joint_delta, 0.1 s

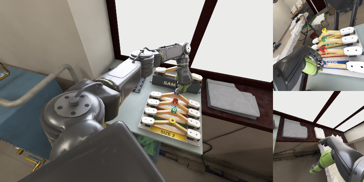R joints 94 27 -64 87 -120 97 -128, 578 -113 400, 0 0 -100, 100 0 0, 96, tips 15 -12 123, 21 106 124, 4 106 125, -13 107 122, -28 104 102. L joints 76 32 -78 31 113 -99 -117, 544 309 124, 0 0 -100, 45 90 0, 16, tips 15 -29 124, 24 -60 126, 5 -60 125, -10 -43 56, -22 -42 51. Torso joints 470. Base. Head 54 48. Camera 71 66 641, 39 54 -74, 81 -59 0

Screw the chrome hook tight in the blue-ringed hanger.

R500500500500500500500500 L501498499497498501499486t500497499i499501500m500500499r500500500l501501500 B500500500
